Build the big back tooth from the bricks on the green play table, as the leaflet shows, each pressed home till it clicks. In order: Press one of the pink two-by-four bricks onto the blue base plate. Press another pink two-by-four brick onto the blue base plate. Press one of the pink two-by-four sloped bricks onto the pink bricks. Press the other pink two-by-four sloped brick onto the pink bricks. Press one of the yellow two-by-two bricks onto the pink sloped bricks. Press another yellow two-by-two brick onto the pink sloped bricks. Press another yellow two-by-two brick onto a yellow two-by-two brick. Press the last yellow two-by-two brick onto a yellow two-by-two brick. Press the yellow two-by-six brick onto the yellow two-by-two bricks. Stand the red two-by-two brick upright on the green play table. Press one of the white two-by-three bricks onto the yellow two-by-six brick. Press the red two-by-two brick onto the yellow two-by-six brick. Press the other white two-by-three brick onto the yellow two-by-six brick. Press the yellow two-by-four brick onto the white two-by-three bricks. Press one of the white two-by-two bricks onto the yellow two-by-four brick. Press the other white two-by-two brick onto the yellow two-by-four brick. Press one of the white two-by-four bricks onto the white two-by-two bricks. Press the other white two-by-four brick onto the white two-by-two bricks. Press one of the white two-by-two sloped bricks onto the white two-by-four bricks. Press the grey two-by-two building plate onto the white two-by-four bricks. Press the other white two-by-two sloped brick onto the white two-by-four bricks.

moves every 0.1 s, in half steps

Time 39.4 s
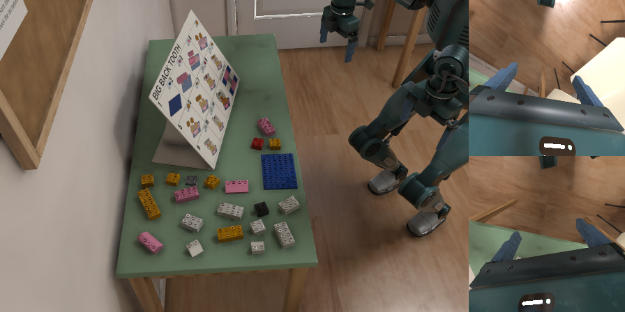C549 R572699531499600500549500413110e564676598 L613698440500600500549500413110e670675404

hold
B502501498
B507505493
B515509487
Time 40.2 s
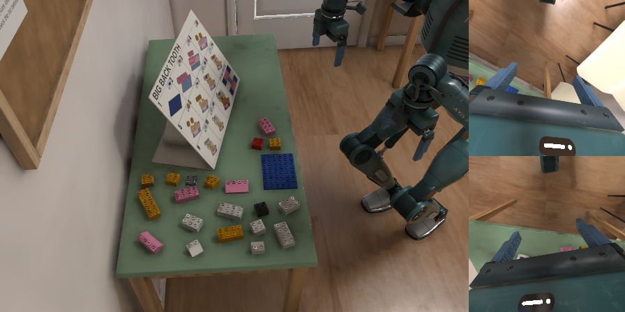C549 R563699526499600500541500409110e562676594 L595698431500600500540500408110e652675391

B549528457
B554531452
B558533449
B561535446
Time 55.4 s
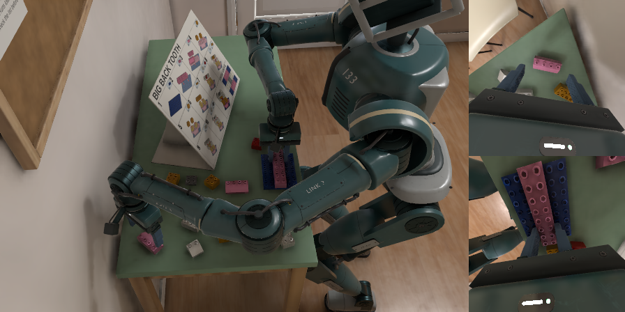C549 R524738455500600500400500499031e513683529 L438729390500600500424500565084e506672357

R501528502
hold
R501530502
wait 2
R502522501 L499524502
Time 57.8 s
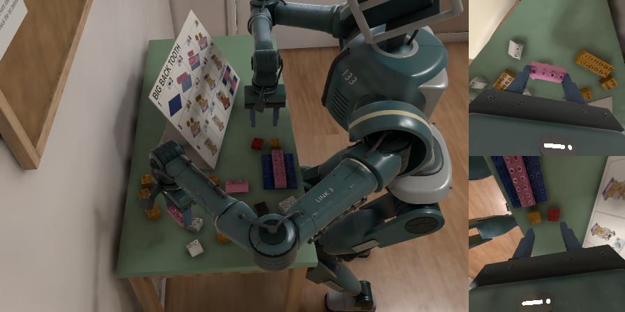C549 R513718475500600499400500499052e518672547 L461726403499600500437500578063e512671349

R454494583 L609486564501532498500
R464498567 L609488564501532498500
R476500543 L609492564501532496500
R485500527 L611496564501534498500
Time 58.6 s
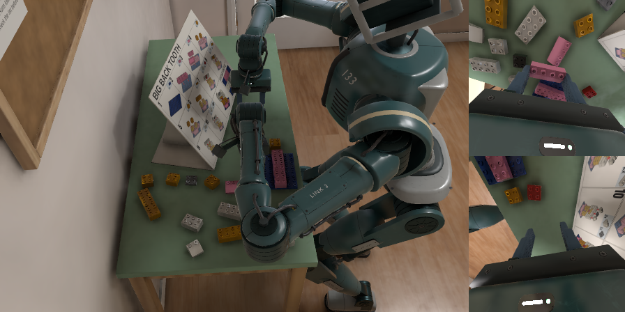C549 R505718488500600500400500499052e526671560 L506723430499600500479500598063e508672353

L609508564501528498500
L608512563501528498500
L599520557501522498500
L584526549500514500500
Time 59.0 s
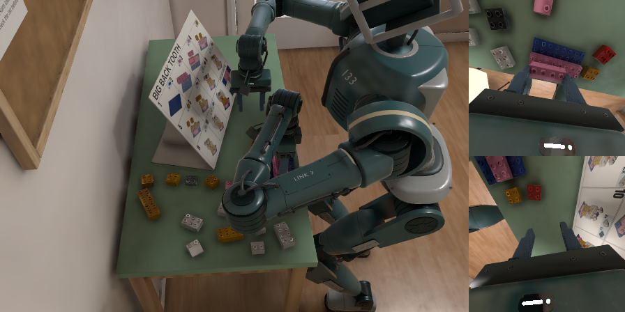C549 R505718488500600500400500499052e526671559 L528726442500600500496500600063e500675371

L563534537500508500500
L543538526
L524534512
L507524504
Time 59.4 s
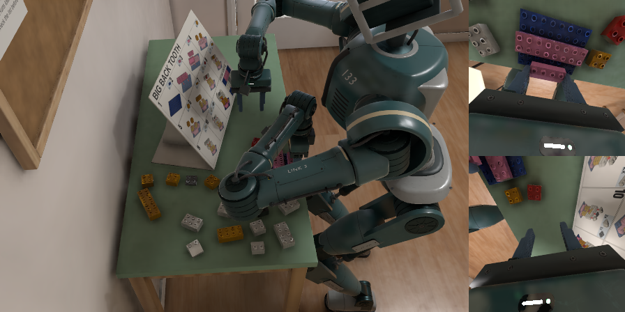C549 R505718488500600500400500499052e526671559 L536733447500600500498500600063e498681382

L500514500
L500508500
L500504500
hold
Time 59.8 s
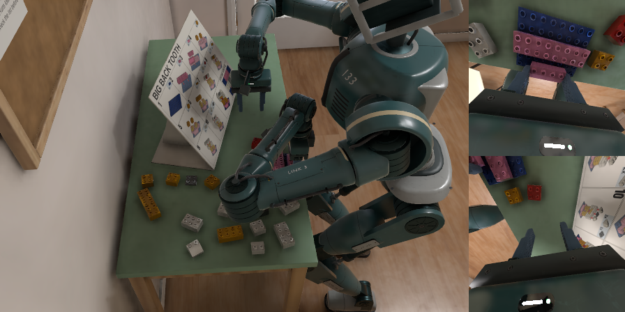C549 R505718488500600500400500499052e526671559 L536735447500600500498500600063e498682382

hold
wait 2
L492502498
L484504498501500498500
L486508498
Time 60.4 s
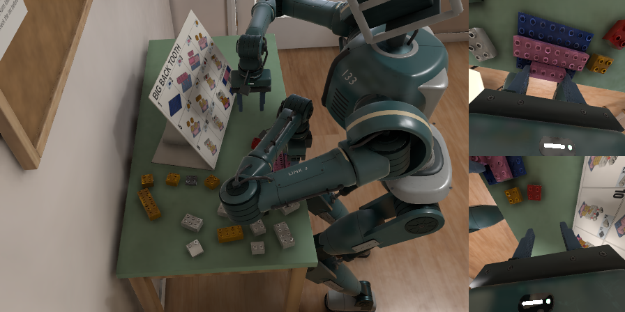C549 R505718488500600500400500499052e526671559 L534735446501600500498500600063e498682380

L492510498
L498512499
L500510500
L500510500
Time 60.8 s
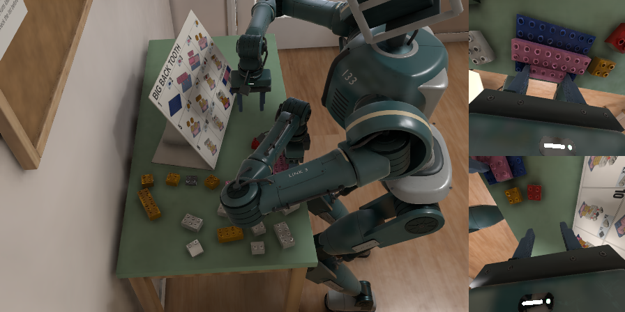C549 R505718488500600500400500499052e526671559 L533738446501600500498500600063e499683379

L500510500
L500516500
L501522498
L501526498
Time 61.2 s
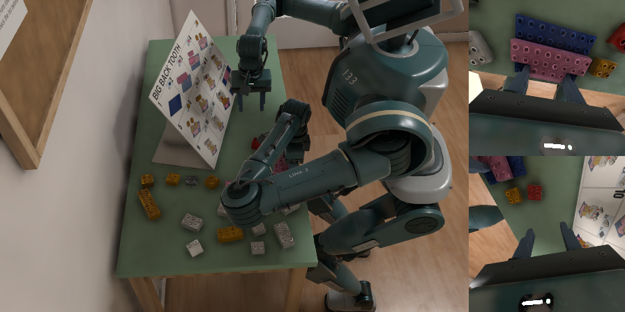C549 R505718488500600500400500499052e526671559 L533738446500600500498500600063e499684379

L501524498
L501526498
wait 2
L501518498
L500512500
R498498499 L500506500
L500502500501500498521
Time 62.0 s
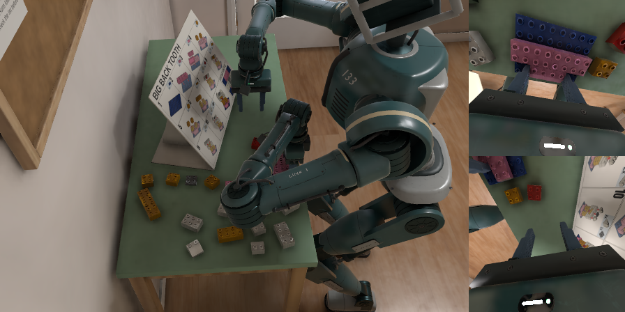C549 R505718488500600500400500499052e526671559 L533738446500600500498500600063e499684379

hold
hold
hold
L500498500
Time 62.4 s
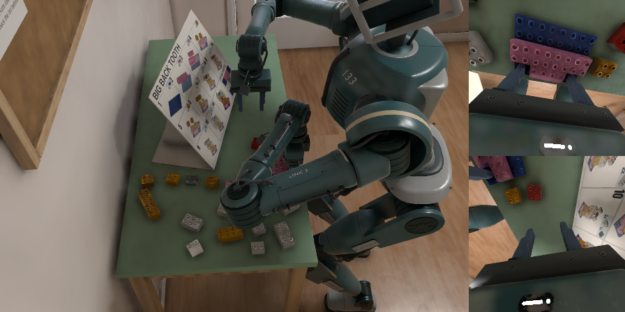C549 R505718488500600500400500499052e526671559 L533739446501600500499500600084e499684379

L500486500
L500470500
L498444499
L496416501
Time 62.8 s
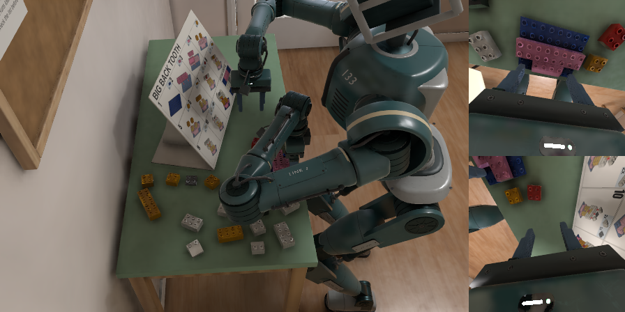C549 R505718488500600500400500499052e526671559 L533732446501600501498499600084e498680379

L492392500
L484380498500498500500
L472376495500494500500
L457378491500490500500e508400471
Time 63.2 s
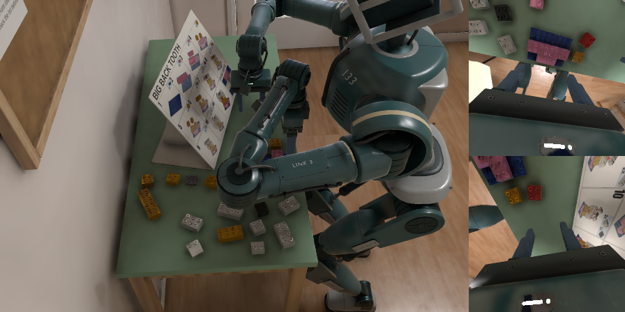C549 R505718488500600500400500499052e526671559 L528705445500600501496499600084e497666379

L438392486499480498500e517406459
L418406483499472498500e523422450
L400432478500464500500e525448451
R500498500 L388454477499458502500e521470460
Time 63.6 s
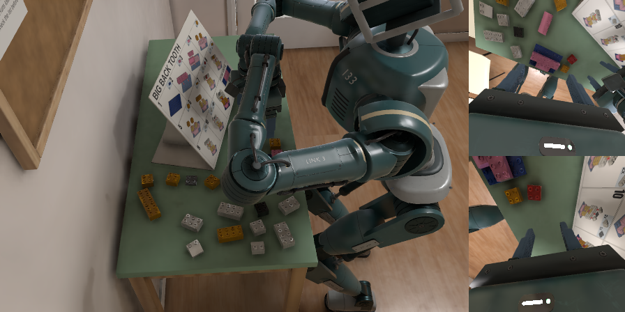C549 R505718488500600500400500499052e526671559 L510687441501600501475500597084e501649369

R500488500 L380476475500454500500e513492472
R498474493 L378492475500454500500e506504483
R494460469 L379506473498454501500e503506490
R486454443 L377516474498454501500
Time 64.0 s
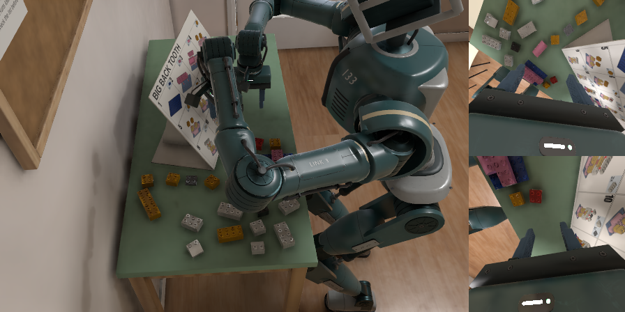C549 R504711484500600500400500499052e524669557 L485686436501600500444500583084e503649365

R480466410 L377524474499456502500
R475484388500498500532 L380532475499458502500
R475504376 L390540478499464504500
R473516373 L404546481499474504500
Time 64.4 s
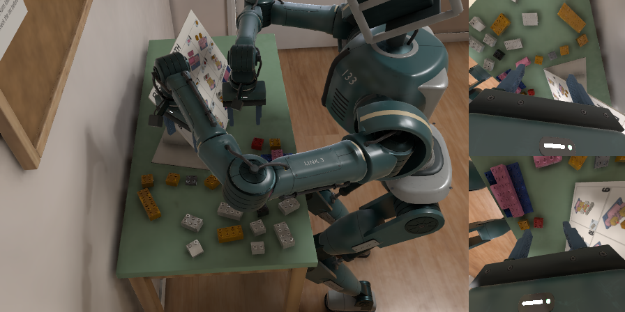C549 R500709461501600500400501498067e513666537 L461692431501600500423500564084e501652368

R473528375 L429550486499486502500
R474538379 L453552490499494502500e493516513
R478550395 L474544497
R482560417 L490528499
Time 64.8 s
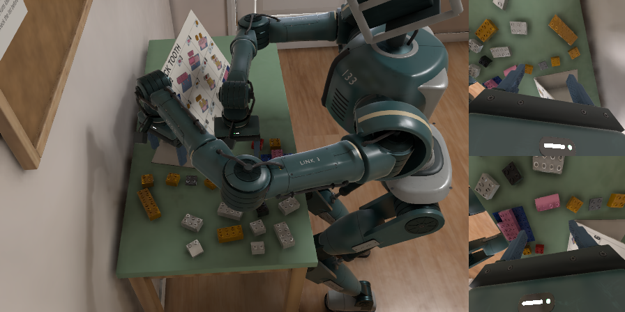C549 R495717437501600500400501498084e509668512 L453701429500600500421500561084e499656371

R487564445499500502500 L498514501
R494560469
R496544491
R499528498
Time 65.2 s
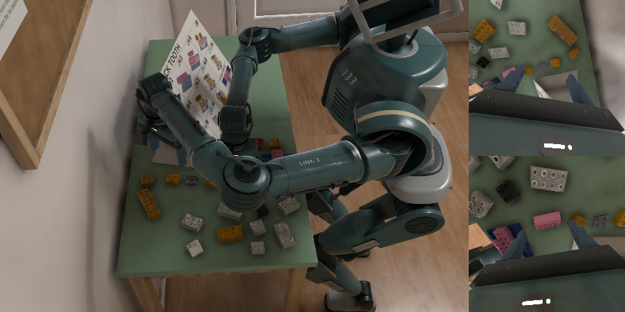C549 R493728432500600500400500498084e509673504 L453702429500600500421500561084e499656371

R500514500
R500506500
hold
hold
hold
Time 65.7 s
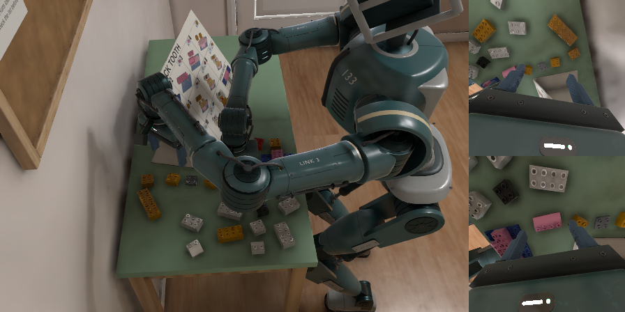C549 R494729432500600500400500498084e509674504 L453702429500600500421500561084e499657371

R499520502
R498538501
R498546501
R500542500500500500468
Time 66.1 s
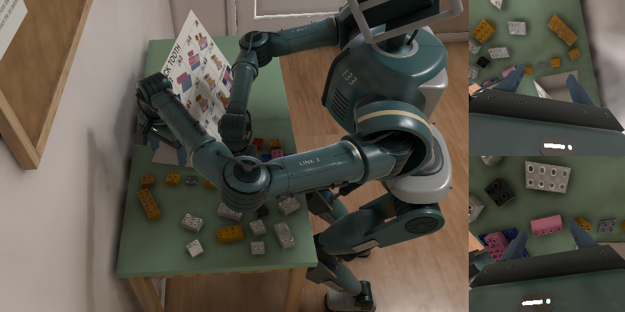C549 R493734432500600500400500498084e510677504 L453702429500600500421500561084e499657371

R500528500
R499514502
R500504500
R500502500
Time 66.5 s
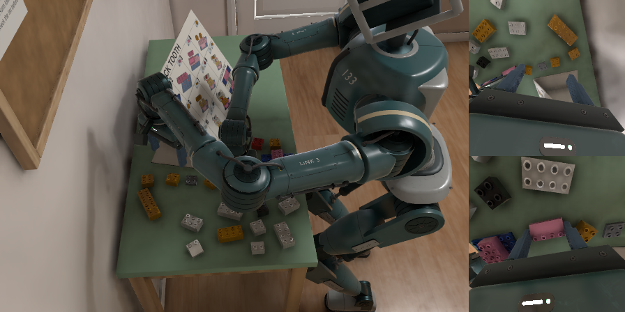C549 R493739432500600500400500498063e510679504 L453702429500600500421500561084e499656371

hold
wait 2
R500490500 L499494504500498500500
R501478502498502499500 L496492507502494499500
R509462506500514500500 L491506518509482498500
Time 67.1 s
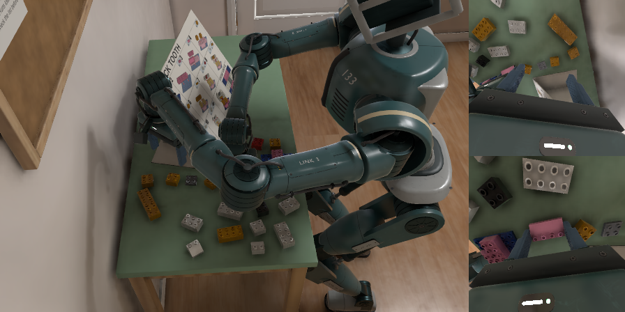C549 R493737432500600500400500498063e510678505 L452701430500600501420500560084e499656372

R517458513500530500500 L487528528514470495468
R523464516500546500500 L483552533517460492500
R522476518500558500500 L480568536519456490500
R525486517501564498500 L483578533517464490500
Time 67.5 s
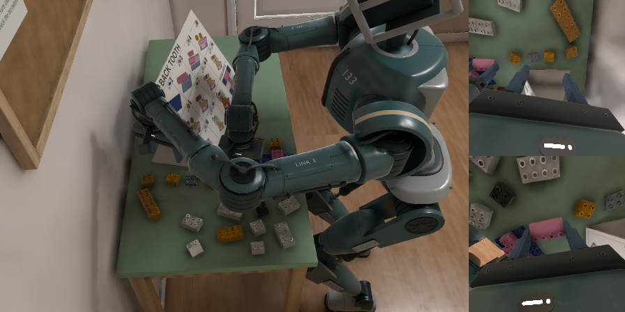C549 R497730435500600499404500529063e509676509 L449711437504599513407499536062e498663374

R525490517501566498500 L487578526512474493500
R525494517502566499500 L492568516507486498500e500530506
R524496519502566501500 L496558507
R524496519500564500500 L498538501
